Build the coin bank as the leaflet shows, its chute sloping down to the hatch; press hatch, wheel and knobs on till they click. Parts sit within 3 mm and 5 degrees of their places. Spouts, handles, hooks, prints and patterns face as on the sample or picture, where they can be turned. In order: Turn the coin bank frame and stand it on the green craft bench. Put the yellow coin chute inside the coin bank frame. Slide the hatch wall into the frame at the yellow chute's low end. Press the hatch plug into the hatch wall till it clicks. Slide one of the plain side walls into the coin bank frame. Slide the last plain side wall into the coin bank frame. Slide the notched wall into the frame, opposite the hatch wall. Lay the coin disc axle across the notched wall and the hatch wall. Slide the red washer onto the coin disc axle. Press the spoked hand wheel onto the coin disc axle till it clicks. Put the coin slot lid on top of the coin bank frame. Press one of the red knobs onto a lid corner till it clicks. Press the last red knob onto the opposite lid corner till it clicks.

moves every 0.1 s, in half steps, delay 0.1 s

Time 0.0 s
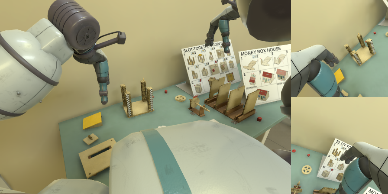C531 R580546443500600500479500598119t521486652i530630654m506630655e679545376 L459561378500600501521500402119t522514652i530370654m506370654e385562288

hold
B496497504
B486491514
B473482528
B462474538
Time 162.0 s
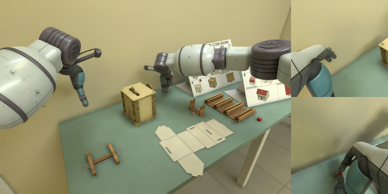C531 R525620480500600500543500590003t524541633i527574635m509555582e610545390 L429576396500600500547500412119t520532641i530352642m506352643e409555267

R474426425500474500500e547450502
R471424420500472500500t501504498i501496498e544444499
R470426418498472500500m500500499
R470424418498472500500t501505498i501495498m500500498
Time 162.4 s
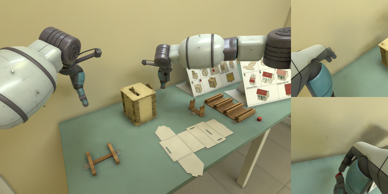C531 R519605464500600502526498597003t524541633i527574635m509555581e619535390 L429576396500600500547500412119t520532641i530352642m506352643e409555266

R470424418498472500500t501506498
R471424420498474498500i501494497m500500498e521454493
R471426420496472499500t501507497e517454493 Le500500500
R468426416498472500500e513456492
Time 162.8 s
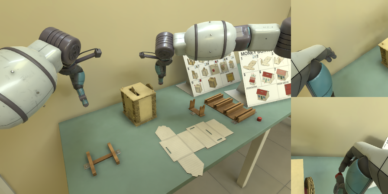C531 R513589447500600502506498600003t524541633i527574635m509555579e624525389 L429576396500600500547500412119t520532641i530352642m506352643e409554266

R470442414498472500500
R467464412498472500500
R469500410498472498500
R475524433498478500500e502508502
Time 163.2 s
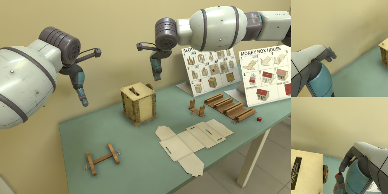C531 R507579429500600501485499599003t524541633i527574635m509555579e626522388 L429576396500600500547500412119t520532641i530352642m506352643e409555267

R484530462498486500500e500510502
R494522487e502508502
Rt501505498i501495498e498502500 L500502500
R500498500t500503499i500497499m500500501
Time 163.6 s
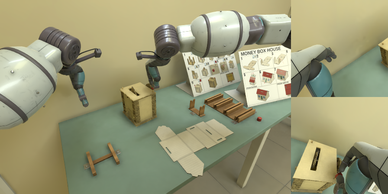C531 R504583421500600501477499597003t524541633i527574635m509555579e626523388 L429576396500600500547500412119t520532641i530352642m506352643e409555266

Rm500500502
Rt501503499m500500503
hold
R500502502498500500500
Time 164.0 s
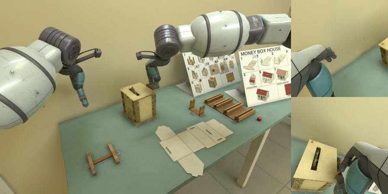C531 R504583421500600501477499597003t524541633i527574636m509555581e626523388 L429576396500600500547500412119t520532641i530352642m506352643e409555266

hold
R498502500496498501500
R498502500496498501500
R498504500
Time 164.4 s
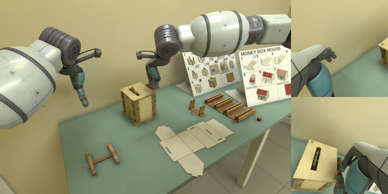C531 R504583421500600499476501597003t525541633i527573636m509555582e627523388 L429576396500600500547500412119t520532641i530352642m506352643e409555266

R500506500
R500508500
R500510500
R500512500
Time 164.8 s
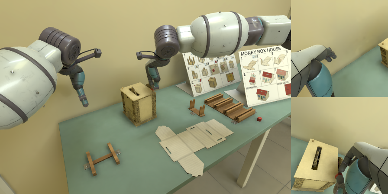C531 R503585421499600498476502597003t525541633i527573636m509555582e626525389 L429576396500600500547500412119t520532641i530352642m506352643e409555266

R500514500
R500510500
hold
R500500500
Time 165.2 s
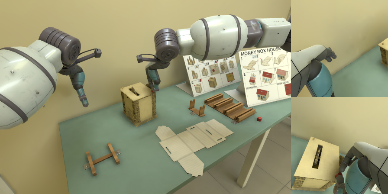C531 R503587421499600498476502597003t525541633i527574636m509555582e626526389 L429576396500600500547500412119t520532641i530352642m506352643e409555266

hold
hold
R500502500t500506497i501494497m500499502
R500504500t501509496i502491496m500499501
R500506500t501511495i502489495m500500499
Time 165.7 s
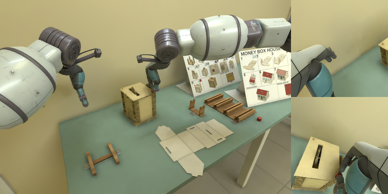C531 R503587421499600498476502597002t524541633i527573635m509555583e626526389 L429576396500600500547500412119t520532641i530352642m506352643e409555266

R500510500t501513494i502488494m500501497
R500516500t502515493i503486492
R500522500t502517492i503484491m500501498
R500528500t503520491i503482490
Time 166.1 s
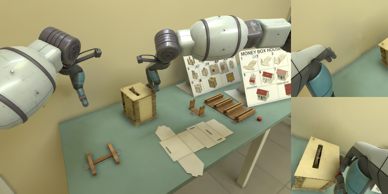C531 R503588421499600499476501597003t524541633i528573635m509556580e627526389 L429576396500600500547500412119t520532641i530352642m506352643e409555266

R500530500t504522489i504480489m500500499
Rt503524488i503478487
R496528501t503523488
R500528502498500498500
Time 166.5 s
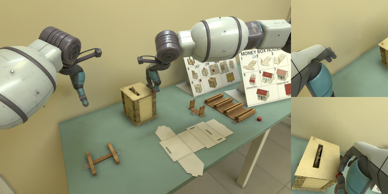C531 R503588421499600499476501597002t522542632i527574635m509556579e626527389 L429576396500600500547500412119t520532641i530352642m506352643e409555266

R502528502
R502526502t504518492i503482490
R500520502t501506497i500493497
R500512502t500499500i500500501e502498500
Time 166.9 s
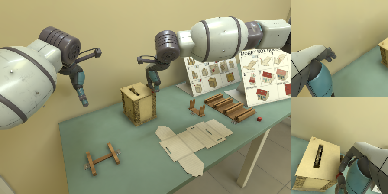C531 R503588421498600499476501597003t521542632i527574635m509556579e626527389 L429576396500600500547500412119t520532641i530352642m506352643e409555266

R502506502i500501500e498490498
R502498500t500499500e498490498
R500490500i500502500e502498500
R502486500t500497501i500504500e500500500
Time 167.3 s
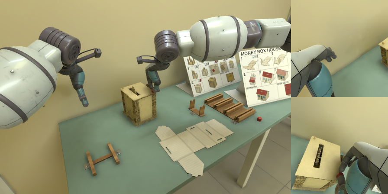C531 R503588421499600498476502597004t521541632i527575636m509556579e626526389 L429576396500600500547500412119t520532641i530352642m506352643e409555266

R504472499i500504500m500500501e504486499
R514458498500504500500t501497501i499504500m500499507e509474494
R549478492500512500500t502498501m500500507e538482494
R585504488500520500500t502499500m500500507
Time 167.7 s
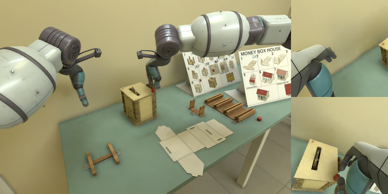C531 R505582421499600498478502598009t522538633i527579636m509555583e630522388 L428576396500600500547500412119t520532641i530352642m506352643e409555266

R604524489500524500500m500500507
R608528489500526498500t501500500m500499506e575508490
R605532487500526498500e577510487
R603528485500526498500m500500502e577514485
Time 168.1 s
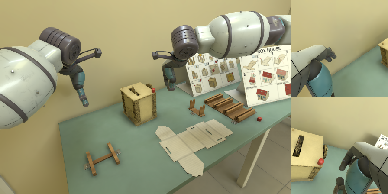C531 R524586419499600499493501600010t524537633i526580636m509555591e643524387 L429576396500600500547500412119t520532641i530352642m506352643e409555266

R605532483500526498500e574512482
R605532485500526498500
R605532487500526498500
R603528487498526498500e573516476 L500498502500502502500
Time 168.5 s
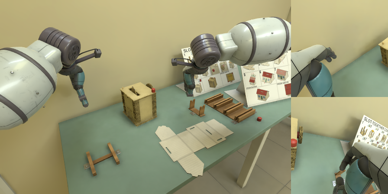C531 R548593415498600500514501599010t524537633i526580636m509555593e663528382 L429577396500600500547500412119t520532641i530352642m506352643e409555266

R605532485498528498500e570514472
R605530485500528498500e570514468 L500500498500500500500
R605532485500526498500
R603532487500526498500
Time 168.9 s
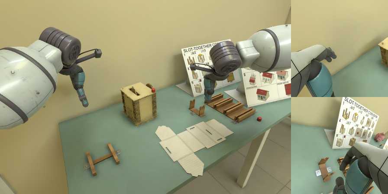C531 R570599412498600500533501594010t524537633i526580636m509555593e679532375 L428576396500600500546500411119t520532641i530352642m506352643e409555266

R605534487499526496500
R603530487500526498500e568518456 L500500502
R603530485500526498500e569516452
R603528485500526498500e571520448
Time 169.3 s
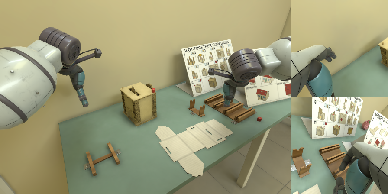C531 R593606409498600500550501586010t524537633i526580636m509555593e694537365 L429577396500600500546500411119t520532641i530352642m506352643e409555266

R603528485500526498500e564520447
R603530485500524498500e562518443
R599530486500524498500
R591526489500524498500
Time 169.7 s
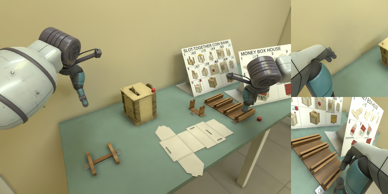C531 R615612406499600500565500576010t524537633i526580636m509555593e709541353 L429577396500600500546500411119t520532641i530352642m506352643e409555267

R571522488500518498500
R547514492500512498500
R522506496
hold
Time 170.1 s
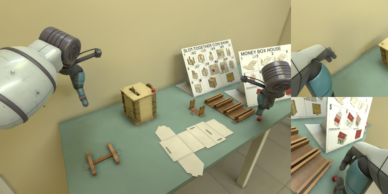C531 R628616404500600500574500567010t524537633i526580636m509555593e715544346 L429576396500600500546500411119t520532641i530352642m506352643e409555266

R498500502500500500500
hold
R500502500
R502510500
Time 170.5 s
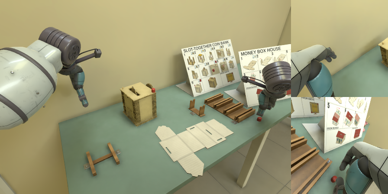C531 R628616404500600500574500567010t524537633i526580636m509555593e715544346 L428576396500600500547500411119t520532641i530352642m506352643e409555267

R502522502
R503532504500502500500
R500538502
R500532500
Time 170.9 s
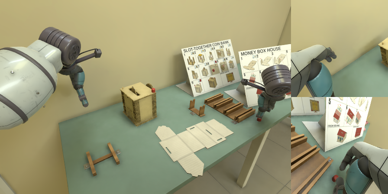C531 R629621404500600500574500567010t524537633i526580636m509555593e714546346 L429576396500600500547500411119t520532641i530352642m506352643e409555267

R500524500e495498505
hold
R500502500
hold
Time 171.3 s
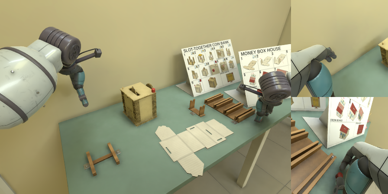C531 R629625404500600500574500567010t524537633i526580636m509555593e714545347 L429576396500600500546500411119t520532641i530352642m506352643e409555266

hold
Rt500501500i500498500
Rt500505500i500494500
hold
Ri501494500
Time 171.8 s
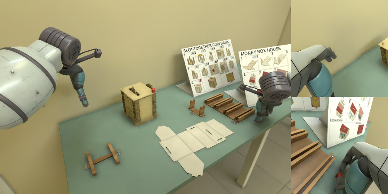C531 R629625404500600500574500567006t524539633i526576636m509555593e714545347 L429576396500600500546500411119t520532641i530352642m506352643e409555266

Rt500502500i501494500
Rt500499499i500498498
Rt501501498i501497497m500500497
Rm500499496
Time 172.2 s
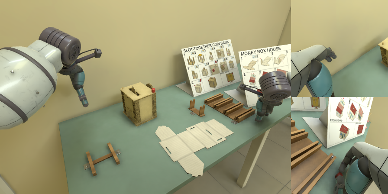C531 R629625404500600500574500567003t524540633i527573635m509555592e714545347 L429576396500600500546500411119t520532641i530352642m506352643e409555266

Rt501504499i501497500
Rt500505499i500496500m500500496
Rt500504499i500497500m500500496
Rt500503499i500498499m500500496
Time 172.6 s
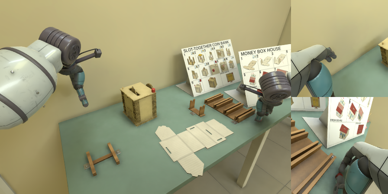C531 R629625404500600500574500567003t524540633i527572636m509554587e714545347 L429576396500600500547500411119t520532641i530352642m506352643e409555266

Ri500497498m500500496
Ri500498499
R500494500
R498482500
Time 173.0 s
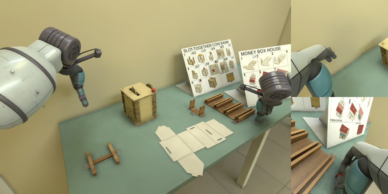C531 R629625404500600500574500567003t524540633i527573635m509554583e714545347 L429576396500600500547500411119t520532641i530352642m506352643e409555266

R486462502500496500500
R470444505500490500500
R445438509500486500500
R423440515500482500500
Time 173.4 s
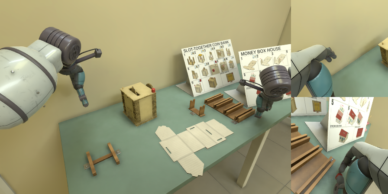C531 R624616405499600501571500570002t524541633i527573636m509554583e711543350 L429576396500600500546500411119t520532641i530352642m506352643e409555266

R406452517500482498500e438468565
R398464519500482498500e430468568
R396468519500482500500e422472566
R396468519500482500500e423476561
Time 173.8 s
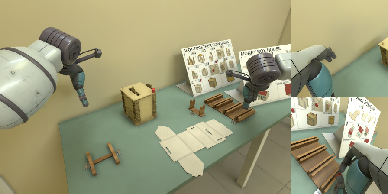C531 R604606409500600500561500579002t524541633i527573636m509554583e697537363 L428577396500600500547500411119t520532641i530352642m506352643e409555266

R398468519500482502500e422476555 Le500500500
R398468519500482502500i501497499e421476549
R396466519500482502500t501504499i501496499e420472543
R397472517500482500500
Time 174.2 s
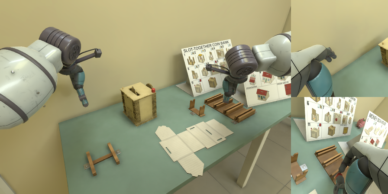C531 R582599413500600500551500586002t524541633i527573636m509554583e680531374 L429576396500600500547500411119t520532641i530352642m506352643e409555267

R396468519500482500500i500497499
R395470517500482502500i500497498m500501500e418480534
R395468517500482502500e420478529
R398466519502482502500t500504498i501496498m500501499e417480526
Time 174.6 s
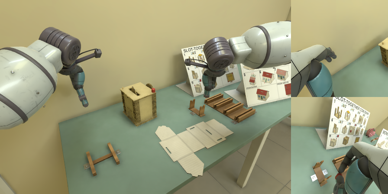C531 R560593416500600500539500592002t525541633i527573636m509555582e662527382 L429576396500600500547500411119t520532641i530352642m506352643e409555266

R398468519502482502500m500500498e421484523
R398468519500482502500t500505498i501495498e420482519 Le500500500
R396468519500482502500t501506497i501494497m500500498e419480515
R397472517500482500500e419488513
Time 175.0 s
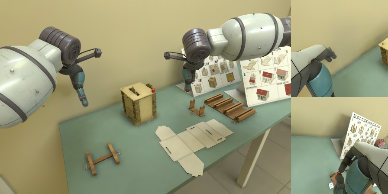C531 R538586420500600500527500596003t524541633i527572636m509555581e644523386 L429576396500600500547500411119t520532641i530352642m506352643e409555266

R396466519502480502500t501507497m500501498e420484509
R398470519502482502500e418484505
R398468519502482502500e419486503
R396468519500482502500e417492501
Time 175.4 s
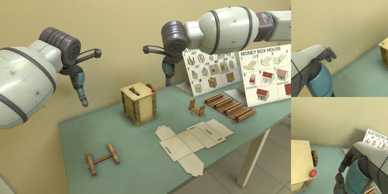C531 R516579424500600500513500599003t524541633i527573636m509556579e626520388 L429576396500600500547500411119t520532641i530352642m506352643e409556267

R396466519500482502500e416490497
R397472517502482502500e414490494
R396470519502482502500e417494491
R396470521502482502500e413496488
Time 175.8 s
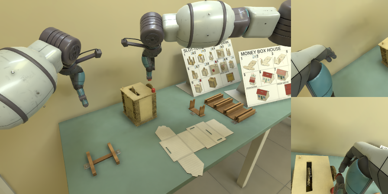C531 R494572428501600500500500600003t524541633i527573636m509556579e607518387 L429577396500600500547500411119t520532641i530352642m506352643e409555266

R396484521502480502500e415502486
R402510518500478502500e423514486
R420544517500480502500
R445572513502482502500
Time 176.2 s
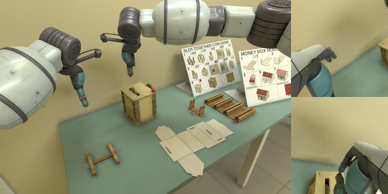C531 R473571432501600499485501599003t524541633i527573636m509556579e589520384 L428576396500600500547500411119t520532641i530352642m506352643e409555266

R469570509503486504500
R487550506503490504500
R496526503
Rt501505498i501495497
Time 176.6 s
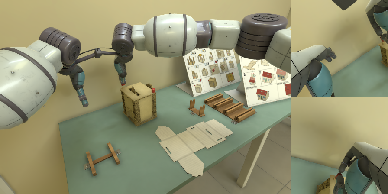C531 R466583433500600500476500597003t524541633i527573636m509556579e587528384 L429576396500600500546500411119t520532641i530352642m506352643e409555266

Rt500503499i500497498m500499501
Rm500499502
Rm500499503
hold
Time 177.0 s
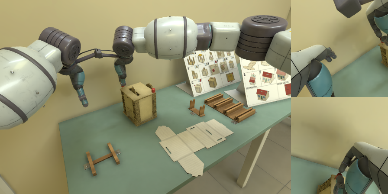C531 R466584433499600501476499597003t524541634i527572636m509555580e587528384 L428576396500600500547500411119t520532641i530352642m506352643e409555266

hold
R500500500499500504500
R500500500497500507500
R502502502497500509500
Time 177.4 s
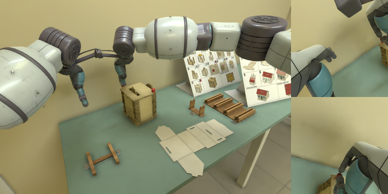C531 R466584433498600500476499597003t524541634i527572636m509555582e589528385 L428576396500600500547500411119t520532641i530352642m506352643e409555266

R502502500498500511500
R500502500498500512500e521504507
R500500500498500511500
R500500500497500509500
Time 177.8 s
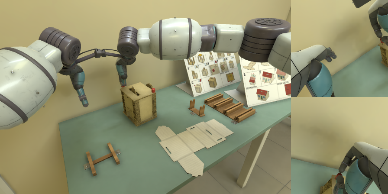C531 R466584433490599498476499597003t524541634i527572636m509555582e593529386 L429576396500600500546500411119t520532641i530352642m506352643e409555266

R500504500497500507500
R500506502
R500508500
R500510500
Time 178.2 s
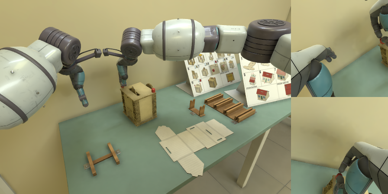C531 R466585433486599497476500597003t524541634i527572636m509555582e594531387 L429576396500600500547500411119t520532641i530352642m506352643e409555266

R500512500
R500512500
R500510500
hold
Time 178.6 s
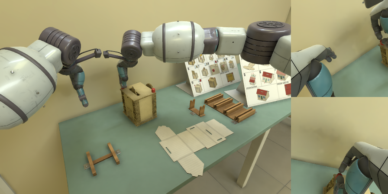C531 R466587433487599497476500597003t524541634i527572636m509555582e594532387 L429576396500600500547500411119t520532641i530352642m506352643e409555266

Rt501504498m500500501
hold
hold
R500504500t501506497i501494498m500500501
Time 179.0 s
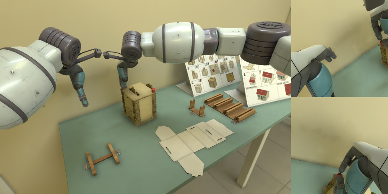C531 R466587433486599497476500597003t524541633i527573635m509555582e594532387 L429576396500600500546500411119t520532641i530352642m506352643e409555266

R500506500t501511495i502490496
R500510500t502516492i503485492m500500499
R500514500t503520490i504482490m500500498
R500520500t503522488i504480488m500501497
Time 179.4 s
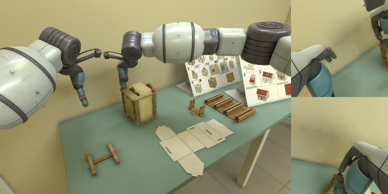C531 R466587433486599497476499597003t524541633i527572636m509555582e594533387 L429576396500600500546500411119t520532641i530352642m506352643e409555266

R500526500t503524487i505478487m500501497
R500530500
R500532500i505477486
R500534500
